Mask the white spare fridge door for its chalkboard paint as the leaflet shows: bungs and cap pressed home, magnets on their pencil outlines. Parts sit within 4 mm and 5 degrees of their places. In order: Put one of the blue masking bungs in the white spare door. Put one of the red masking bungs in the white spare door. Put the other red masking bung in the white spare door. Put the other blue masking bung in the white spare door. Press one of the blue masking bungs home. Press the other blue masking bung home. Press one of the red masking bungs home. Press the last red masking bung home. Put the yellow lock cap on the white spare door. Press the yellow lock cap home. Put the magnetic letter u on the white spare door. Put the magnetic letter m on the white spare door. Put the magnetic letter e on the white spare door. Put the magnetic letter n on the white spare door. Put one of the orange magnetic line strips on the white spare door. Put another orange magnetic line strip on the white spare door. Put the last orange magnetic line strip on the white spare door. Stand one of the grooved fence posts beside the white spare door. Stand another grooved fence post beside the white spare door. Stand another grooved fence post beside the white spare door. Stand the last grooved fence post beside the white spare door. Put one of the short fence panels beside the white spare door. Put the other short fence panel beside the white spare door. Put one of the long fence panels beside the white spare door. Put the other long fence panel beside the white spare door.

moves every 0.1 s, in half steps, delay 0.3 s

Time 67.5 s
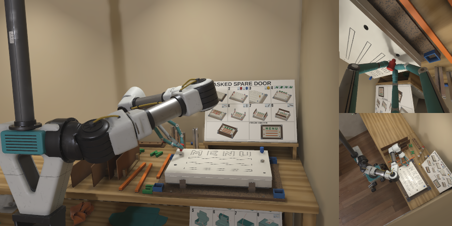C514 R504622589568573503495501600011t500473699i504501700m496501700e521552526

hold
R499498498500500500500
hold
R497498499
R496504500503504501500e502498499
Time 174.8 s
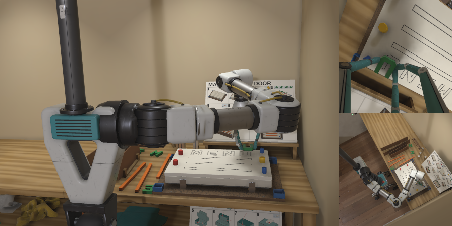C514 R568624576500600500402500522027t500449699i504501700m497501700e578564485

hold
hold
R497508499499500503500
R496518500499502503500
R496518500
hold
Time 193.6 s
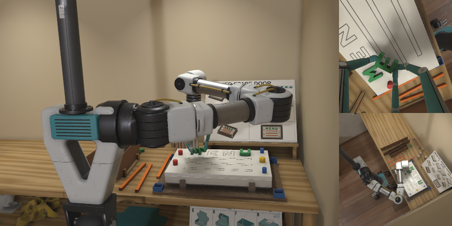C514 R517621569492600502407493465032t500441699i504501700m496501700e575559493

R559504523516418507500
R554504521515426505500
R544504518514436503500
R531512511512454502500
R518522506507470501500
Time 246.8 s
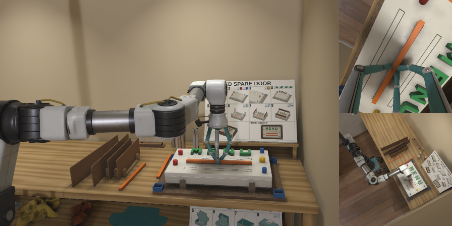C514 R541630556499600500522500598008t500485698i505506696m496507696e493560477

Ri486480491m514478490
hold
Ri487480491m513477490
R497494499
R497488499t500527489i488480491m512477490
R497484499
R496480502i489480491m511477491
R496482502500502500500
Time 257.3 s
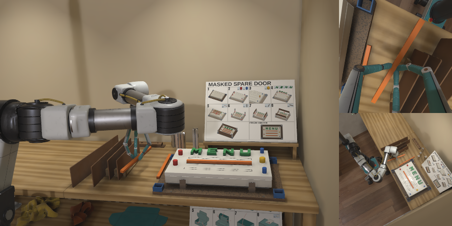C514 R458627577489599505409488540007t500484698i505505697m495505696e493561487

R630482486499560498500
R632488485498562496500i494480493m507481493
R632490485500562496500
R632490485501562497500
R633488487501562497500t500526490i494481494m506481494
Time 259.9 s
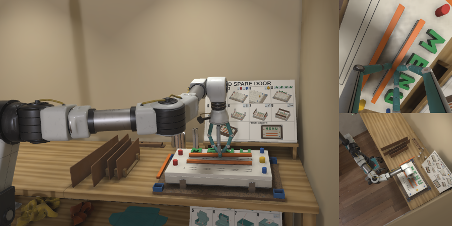C514 R545628570503599512522488597007t500485698i504506696m496506696e493560482

Rt500512497i491492496m509492496
Rt500499500i500500501m501500500
Ri501500500m499500500
Rt500499500i501501500m499501500
Rt500499499i502500499m498500499
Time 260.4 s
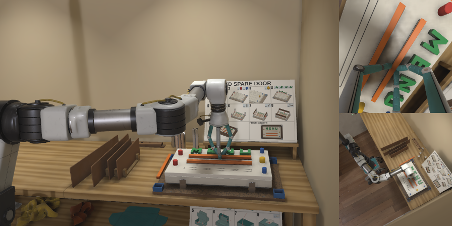C514 R545629570503599511522488597008t500484698i504506697m496506696e493561483

Rt500498500i502501500m498501500
Rt500492500i512504501m489504501
Rt500493501i513504502m488504502
Rt500492501m490503502
Rt500494502m495501502
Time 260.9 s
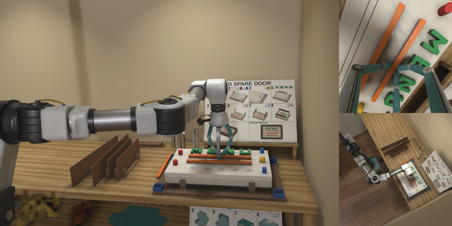C514 R545629570503599511522488597014t500481698i507508697m493508696e493561483

Rt500494502i502501501
Rm498500501
R497488497t500495501
R496466500
R490448506500494500500
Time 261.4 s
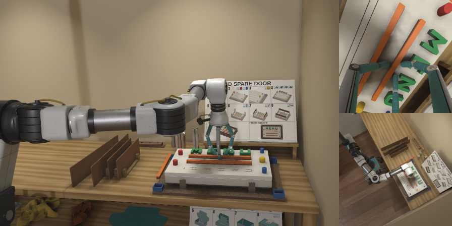C514 R545629570503599511522488597035t500474699i520512699m480512699e493561483

R479438517499486498500t500504500
R463450532497472497500t500506500
R447466550496460495500
R429484565494446496500
R416496580493436494500
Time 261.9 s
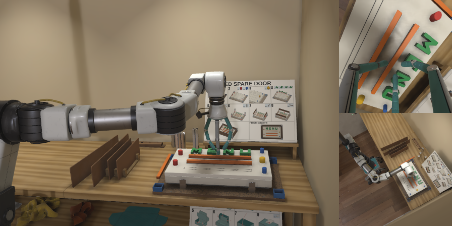C514 R543621572503599511517488598037t500472700i520512699m479511700e493560484

R406502588493428494500
R403504591494426496500e490498577
R403506591492424497500
R404504593492424497500
R404506593493424499500
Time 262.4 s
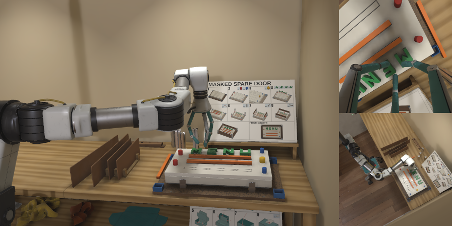C514 R525619590503600508468494594035t500476700i520512699m479511700e492560498

R404506593493424499500
R405508590496426500500
R406514588496426500500
R416526580496434500500
R426542567496442500500
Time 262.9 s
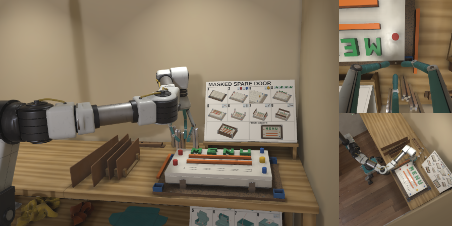C514 R505621610501600503421499561035t500476700i520512699m479511700e487560518

R443562551497456499500e469522558
R460578536498468501500e476526536
R476580521500482500500
R488572507
R494548500
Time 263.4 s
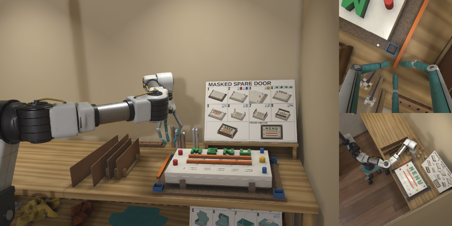C514 R491630624500600500404501527035t500476700i520512699m479511700e481563531

R497524497
hold
R497498499500498500500
hold
hold
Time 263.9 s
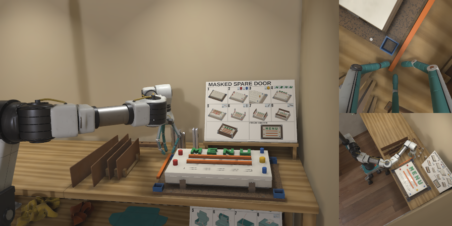C514 R489642625500600500402500521035t500476700i520512699m479511700e479568533

hold
R497510499
R497524499502500499500
R497530499
R495526498
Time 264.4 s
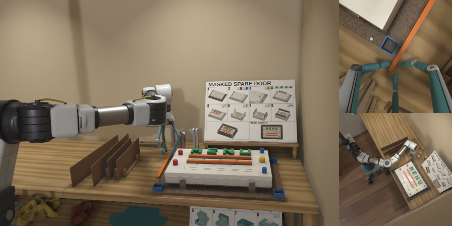C514 R489643626500600499402500520035t500476700i520512699m479511700e479568534

R480514499500492500500
R463506500500484500500
R451498501500478500500
R444498501500478500500t500501499m500501500
R445498498500478500500
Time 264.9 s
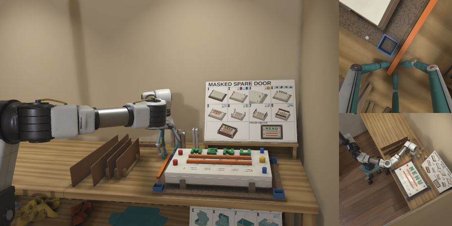C514 R488648626500600500402500518035t500476700i520512699m479511700e478570533

R449498497500478500500
R457496496500482500500e500496500
R466494496500486500500
R480484498m499501500
R491474495500496500500
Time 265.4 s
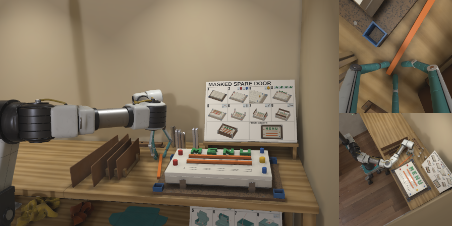C514 R476648626501600500400501500034t500476699i520512699m480511699e478571533

R499464492
R500464485
R501472471
R505484453500498500500
R506494431
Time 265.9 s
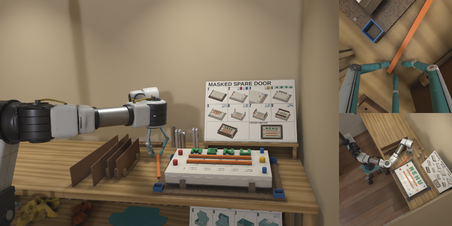C514 R474644625501600500400501497035t500476699i520512699m479512699e479569533

R508498415
R508500408
R506500409
R505500422
R504500440498498501500
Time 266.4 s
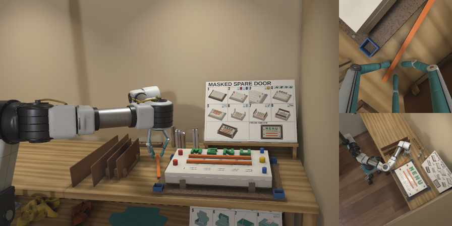C514 R476642613501600501400501496035t500476699i520512699m479512699e484568522

R501498465
hold
hold
hold
hold
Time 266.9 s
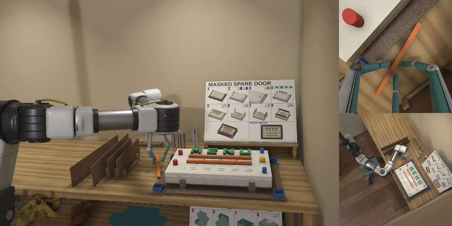C514 R477643599500600500400500495035t500476699i520512699m479512699e490568508

R497510497
R495522498e500502496
R495530498
R497526499
R497516499
hold
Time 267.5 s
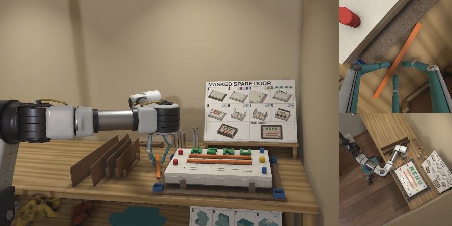C514 R477645599500600500400500495035t500476699i520512699m479512699e490568508

hold
hold
Rt500505500i496497500m504497500
Rt500510500i491494500m509495500
Rt500511500i490494500m510494500
Rt500501499i498499499m502499499
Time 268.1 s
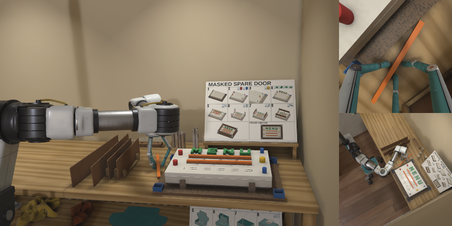C514 R477648599500600500400500495035t500476699i520512699m479512699e489568508

Rt500506497i491494496m508495496
Rt500515494i481488491m518488491
Rt500522492i476484488m524485489
Rt500522491i483486491m516486492
Rt500525491i486484492m514486493
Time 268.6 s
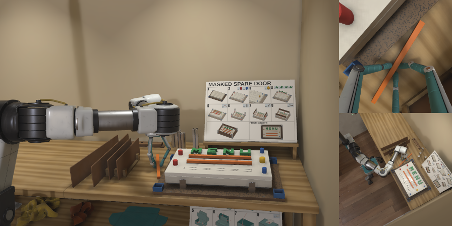C514 R477648599500600500400500495015t500484698i510507698m489507698e489568508

Ri486483492m513484493
Rt500522492i487482492m512483493
Ri487481492
hold
Rt500523492i488481492m511482493
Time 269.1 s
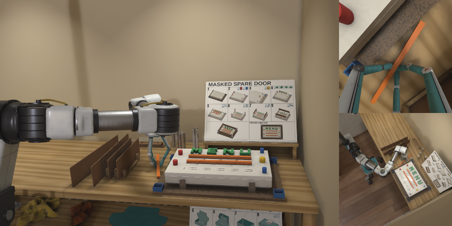C514 R477648599500600500400500495008t500485698i505506696m495506696e489568508

hold
Ri489481492m510482493
hold
Rt500524491i490481493m508482494
R497484497
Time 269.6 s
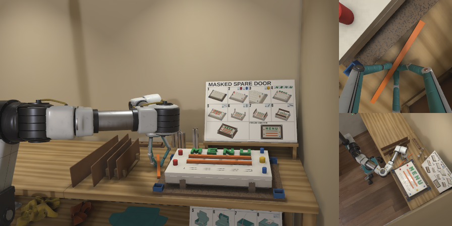C514 R477648599500600500400500495007t500484698i505505697m496505696e489568508

R497464497i491480493m507482494
R502434495501504502500
R509410490500508500500i493480493m507482494
R518398480500518500500
R530400468500528500500t500525490i494480493m506482494
R546414453500542500500
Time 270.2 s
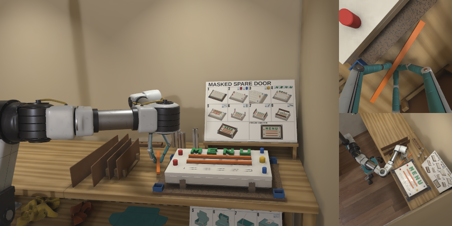C514 R477642599500600500400500496007t500483699i505504697m495504697e490567507

R564432439500556500500t500526490m504481494
R575450429500566500500
R584468420498574501500
R587480417498578501500
R588488414498578501500
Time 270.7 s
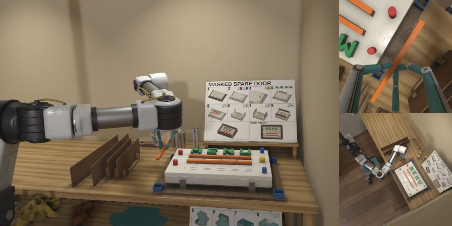C514 R487623590500600501403500524007t500483699i505504697m495504697e492562499

R588488414499578498500
R588488414499578498500
R587488417499580498500
R587488417500580500500
R589488416500578500500
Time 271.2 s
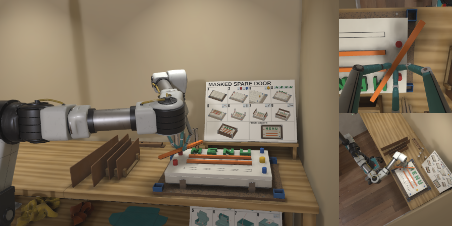C514 R506620572500600500433500574007t500483699i505504697m495504697e493560483

R589488416500578500500
R582492421497574499500
R573496429497566499500
R558508442499554498500
R545524456499542498500
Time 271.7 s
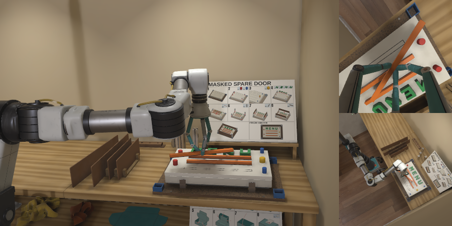C514 R528618552499600500492500600007t500483699i505504697m495504697e492558468

R528538469499528498500
R515544483
R503536492500506500500
R498520496
Rt500527489i495481494m504482495
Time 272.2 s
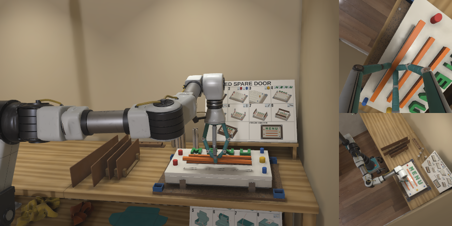C514 R538624543500600499522501598007t500483699i505504697m495504697e491557464

hold
hold
R499508503502496499500
R500516504501494497500
R500516504
